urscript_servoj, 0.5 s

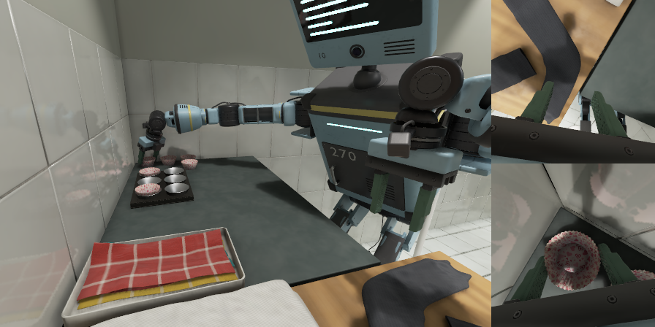R joints 113 59 -83 37 69 -67 48, 584 -746 32, 18 -39 -90, -91 -42 0, 70. L joints 127 55 -77 124 -79 103 -115, 421 237 163, 0 0 -100, -10 -100 0, 55. Torso joints 321. Base. Camera 836 367 357, -57 -77 -30, -81 59 3
servoj([1.9801, 1.0255, -1.4564, 0.6449, 1.2114, -1.1730, 0.8372]) # right
rq_move(92) # right
servoj([2.2195, 0.9590, -1.3368, 2.1597, -1.3704, 1.7922, -2.0116]) # left
rq_move(128) # left
set_torso([0.321])
set_base([0.000, 0.000, 0.0000])

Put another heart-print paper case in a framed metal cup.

rq_move(113) # right
